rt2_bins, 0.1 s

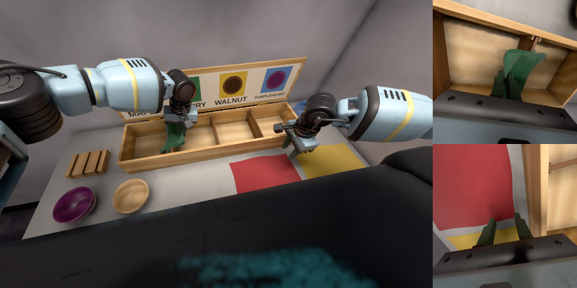R 380 -345 75, -1 -1 -100, 100 0 -1, 40. L 537 50 96, -1 18 -98, 0 98 18, 8. Base. Head -12 55. Camera 147 -14 550, 56 -11 -82, -20 -98 0

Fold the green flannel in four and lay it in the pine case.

0 128 128 128 128 128 128 163 128 119 122 132 128 127 246 128 128 128 128 128
